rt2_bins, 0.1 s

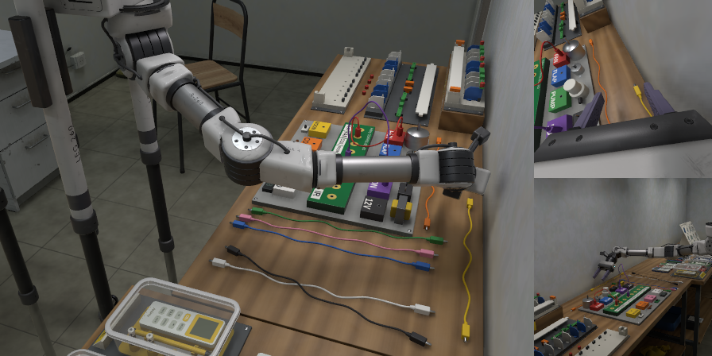R 930 68 81, 18 79 -58, 97 -23 -1, 70. Base. Camera 799 -908 677, -25 80 -55, 95 30 0

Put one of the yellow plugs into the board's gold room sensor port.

0 128 128 124 129 128 129 92 128 128 128
